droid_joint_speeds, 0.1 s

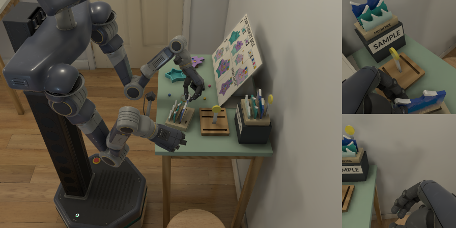R joints 2 28 19 127 23 -115 22, 441 -196 192, 13 52 -84, 96 -27 -2, 13, tips 15 33 125, 23 61 125, 7 61 125, -10 40 66, -22 39 60. L joints -15 30 20 108 15 -110 4, 469 108 115, -21 -35 -92, -97 16 16, 2, tips 15 -38 124, 24 -54 125, 6 -55 125, -10 -43 56, -22 -42 51. Torso joints 539. Base. Camera 513 -965 1103, -8 70 -71, 99 13 1

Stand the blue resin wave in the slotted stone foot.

[0.00, 0.00, 0.00, 0.00, 0.00, 0.00, 0.00, 0.86, 0.000, 0.000, 0.000, 0.000, 0.000, 0.000, 0.000, 0.000, 0.000, 0.000, 0.000, 0.000, 0.000, 0.000, 0.000, 0.00, 0.00, 0.00, 0.00, 0.00, 0.00, 0.00, 1.00, 0.000, 0.000, 0.000, 0.000, 0.000, 0.000, 0.000, 0.000, 0.000, 0.000, 0.000, 0.000, 0.000, 0.000, 0.000, 0.000, 0.000, 0.000, 0.00]
